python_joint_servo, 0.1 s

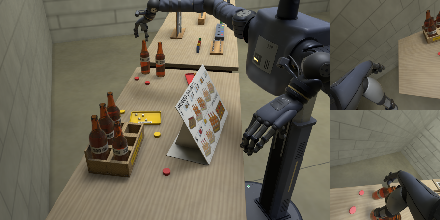R joints 75 95 -77 73 64 -64 52, 398 -779 288, 0 1 -100, 39 -92 -1, 78, tips 15 0 124, 24 93 126, 7 93 125, -10 40 66, -21 39 60. L joints -1 74 36 126 79 -95 26, 403 412 401, 0 0 -100, -100 0 0, 96, tips 15 12 123, 21 -106 124, 4 -106 125, -13 -107 122, -28 -104 102. Torso joints 801. Base. Camera 848 918 903, -27 -79 -54, -94 34 -2
right.servo_j([1.314, 1.653, -1.336, 1.267, 1.111, -1.124, 0.904])
right.gripper.move(0.078)
right.move_thumb(0.015, 0.000, 0.124)
right.move_index(0.024, 0.093, 0.126)
right.move_middle(0.007, 0.093, 0.125)
right.move_ring(-0.010, 0.040, 0.066)
right.move_little(-0.021, 0.039, 0.060)
left.servo_j([-0.012, 1.295, 0.635, 2.203, 1.372, -1.666, 0.456])
left.gripper.move(0.096)
left.move_thumb(0.015, 0.012, 0.123)
left.move_index(0.021, -0.106, 0.124)
left.move_middle(0.004, -0.106, 0.125)
left.move_ring(-0.013, -0.107, 0.122)
left.move_little(-0.028, -0.104, 0.102)
torso.move(0.801)
base.move(0.000, 0.000, 0.000)

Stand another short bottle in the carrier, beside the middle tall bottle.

right.servo_j([1.290, 1.603, -1.334, 1.038, 1.139, -1.067, 0.830])
right.move_thumb(0.015, 0.000, 0.125)
right.move_index(0.023, 0.094, 0.125)
right.move_little(-0.022, 0.039, 0.060)
left.servo_j([-0.011, 1.296, 0.634, 2.202, 1.372, -1.665, 0.456])
